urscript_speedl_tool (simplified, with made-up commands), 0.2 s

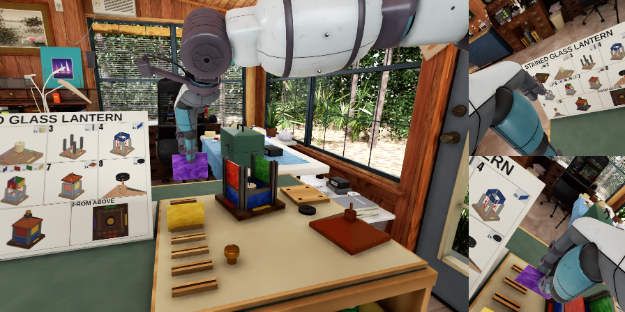R -103 139 546, -2 100 7, -29 -7 95, 0, tips 22 48 152, 33 67 154, 9 66 154. L -364 -36 259, 0 100 0, 57 0 -82, 119, tips 22 14 152, 30 -130 154, 6 -130 154. Base. Camera 311, 0 26 97, 100 0 0

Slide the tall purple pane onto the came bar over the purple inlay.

right: speedl(in_tool([-0.145, 0.075, -0.127, 0.00, 0.01, -0.21]), a=5)
right: rq_move(255)
right: set_thumb([0.000, 0.000, 0.000])
right: set_index([0.000, 0.000, 0.000])
right: set_middle([0.000, 0.000, 0.000])
left: speedl(in_tool([0.000, 0.000, 0.000, 0.00, 0.00, 0.00]), a=5)
left: rq_move(0)
left: set_thumb([0.000, 0.000, 0.000])
left: set_index([0.000, 0.000, 0.000])
left: set_middle([0.000, 0.000, 0.000])
set_base([0.000, 0.000, 0.00])
